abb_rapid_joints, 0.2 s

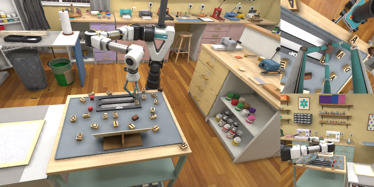R joints 100 45 -92 115 101 -92 -34, 521 -152 47, -13 2 -99, -24 97 5, 27, tips 0 -8 199, 23 12 200, -22 12 200. Torso joints 291. Base. Camera 1327 -64 721, -78 -4 -63, -10 99 6
MoveAbsJ [99.6,45.3,-91.5,115.0,100.9,-91.8,-34.3], vmax, fine, tool0;
g_MoveTo 26.6;
Set_thumb [0.0,-8.4,198.6];
Set_index [22.9,11.6,199.6];
Set_middle [-21.8,12.3,199.6];
Set_torso [291.1];
Set_base [0.0,0.0,0.0];

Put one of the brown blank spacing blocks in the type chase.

MoveAbsJ [98.8,45.2,-91.8,115.4,99.6,-90.8,-33.5], vmax, fine, tool0;
g_MoveTo 11.7;
Set_thumb [0.0,-4.8,197.6];
Set_index [13.8,7.9,197.6];
Set_middle [-13.7,9.2,197.6];
